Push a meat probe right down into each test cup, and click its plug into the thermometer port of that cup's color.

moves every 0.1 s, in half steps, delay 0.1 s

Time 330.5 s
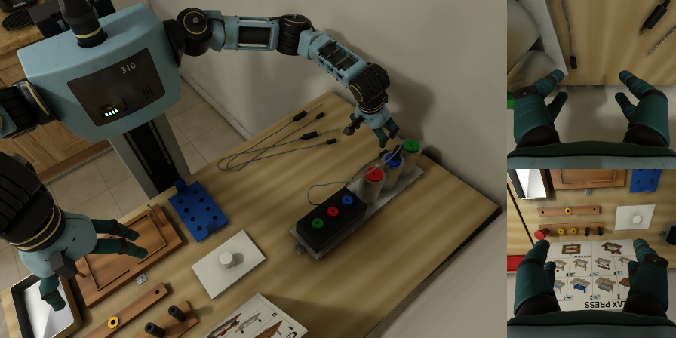C554 R432614290500600500582500557112t519434631i519566631m481566631r481434631e364574322 L573670403530593521442500581075t518546631i519454631m481454631r481546631e518626458

L500520500496502505500
L502540499492504509500
L503560501491506512500
L503564501491506512500e497510499
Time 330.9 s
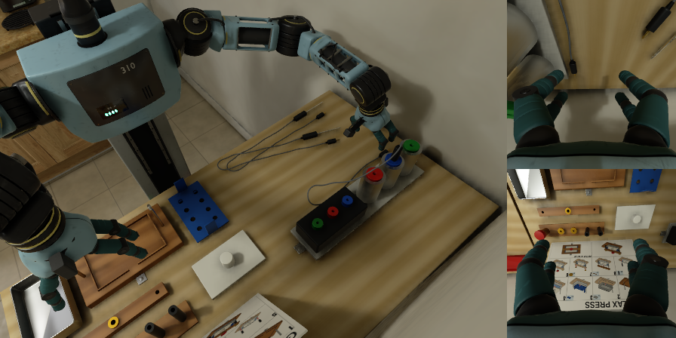C554 R432614290500600500582500557112t519434631i519566631m481566631r481434631e364574322 L573674403527594519443500582075t518546631i519454631m481454631r481546631e518626458

L502562499493506508500
L500552500494504506500
L498540501
L496530500
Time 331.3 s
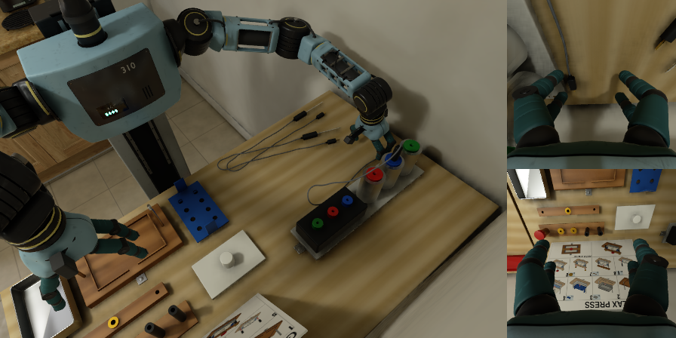C554 R432614290500600500582500557112t519434631i519566631m481566631r481434631e364574322 L574685403523596515445500584075t518546631i519454631m481454631r481546631e518628458

L497518499
L497512499
hold
hold
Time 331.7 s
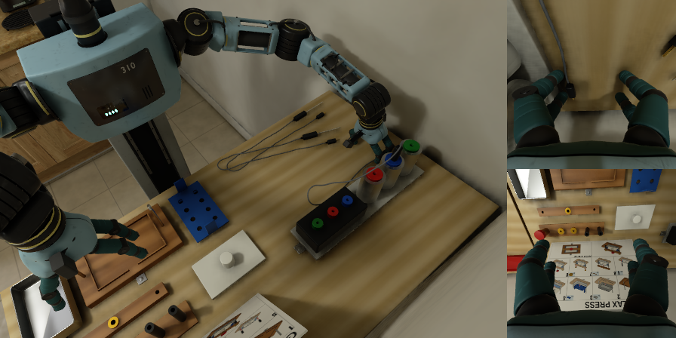C554 R432614290500600500582500557112t519434631i519566631m481566631r481434631e364574322 L574688403522596514446500584075t518546631i519454631m481454631r481546631e517629458

hold
L499500503496498505500t500489500i500512500m500511500r500488500
L499500503493498511500
L499500503489496513500t500489500i500512500m500511500r500488500
L499500503491496512500t500488500i500512500m500495500r500488500
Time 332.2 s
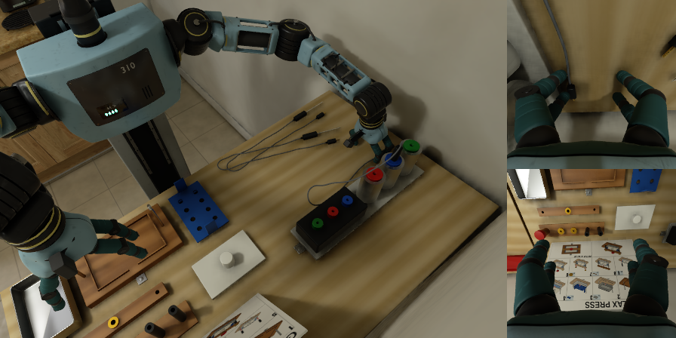C554 R432614290500600500582500557112t519434631i519566631m481566631r481434631e364574322 L574688403520597513445500584062t518539631i519461631m481460632r481539631e517630458

L499500503493496511500t500488500i500512500r500488500
L499502503493496511500t500488500i500512500r500488500
L499502503492498509500t500491498i500513497m500517498r500487497
L499500503492498509500t500474489i500538481m500550484r500462481
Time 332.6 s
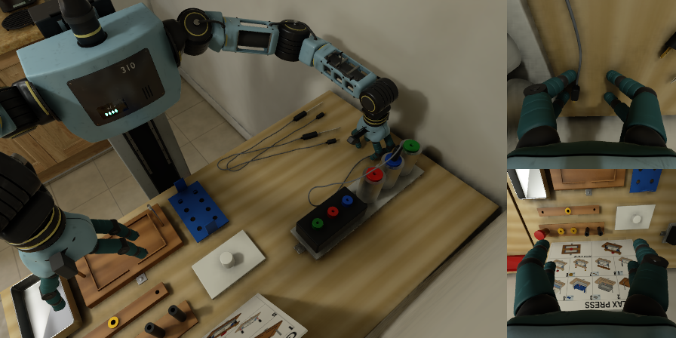C554 R432614290500600500582500557112t519434631i519566631m481566631r481434631e364574322 L574689403512599509443500582037t518526632i519473631m481456632r481526631e517630457

L499500503493498508500t500461476i500552458m500567460r500448458
L498500501493496508500t500461473i500549453m500558453r500452453
L497500502495496507500t500513506i500481509m500489506r500521510
L497502502495496507500
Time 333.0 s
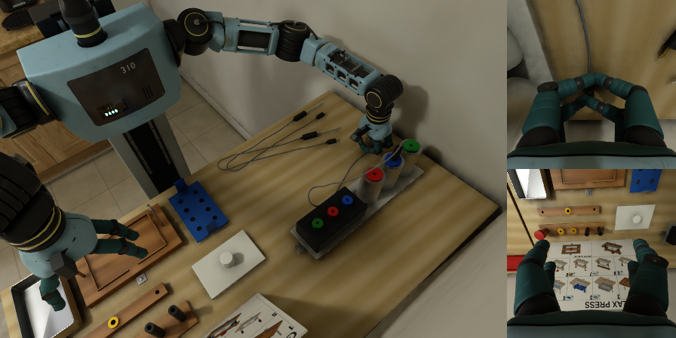C554 R432614290500600500582500557112t519434631i519566631m481566631r481434631e364574322 L574689403507600504442500582000t518508625i519500621m481490625r481498619e518630457

L497502502497496506500
L499506503496496505500r500522510
L501506502496498505500r500515505
L501500502496498505500r500506502
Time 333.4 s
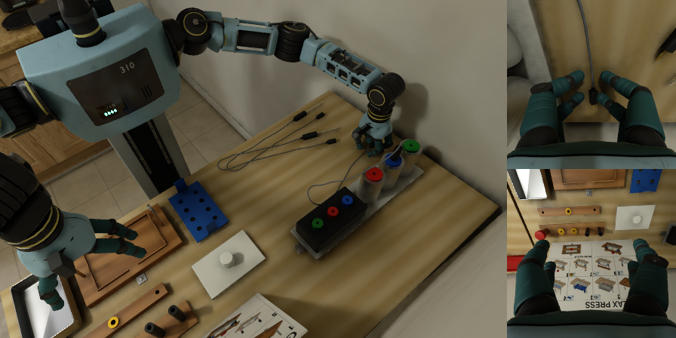C554 R432614290500600500582500557112t519434631i519566631m481566631r481434631e364574322 L574689403503600502440500580022t518520631i519481630m481481630r481518630e518630456

Lr500499500
L497498502498496501500
hold
hold
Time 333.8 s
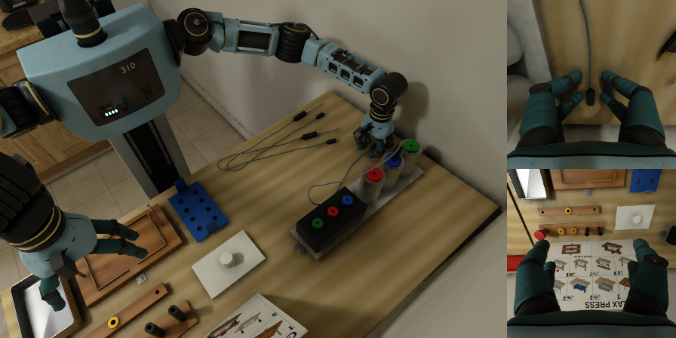C554 R432614290500600500582500557112t519434631i519566631m481566631r481434631e364574322 L574689403501600501439500579025t518521631i519480631m481480631r481522632e518630456

Lr500498499
hold
hold
L501500502495500507500t500496500i500504500m500504500r500495500
L504502502491498512500
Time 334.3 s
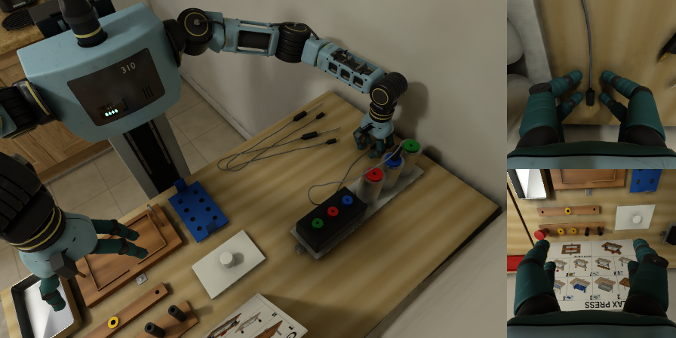C554 R432614290500600500582500557112t519434631i519566631m481566631r481434631e364574322 L574689403501600500439500579025t518521631i519480631m481480631r481520631e518630456

Lt500496500i500504500m500504500
L501502502495500507500t500496500i500504500m500504500r500496500
L500504500t500496500i500504500m500504500r500496500
Lt500496500i500504500m500504500r500495500
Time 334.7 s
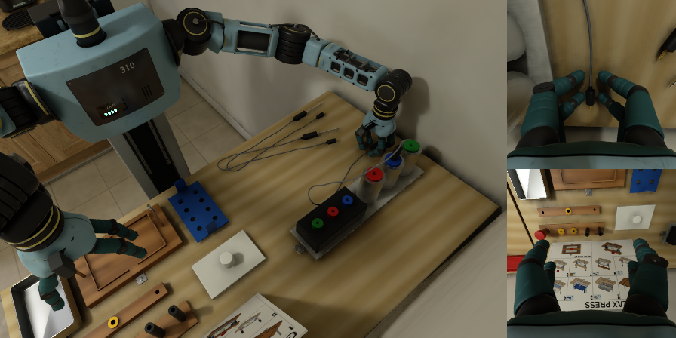C554 R432614290500600500582500557112t519434631i519566631m481566631r481434631e364574322 L575689404495600497438500578015t518516631i519484631m481484631r481517631e518630454

Lt500496500i500504500m500504500
L498504501t500496500i500504500m500504500r500495500
Lt500496500i500504500m500504500r500495500
Lt500496500i500504500m500499500r500499500
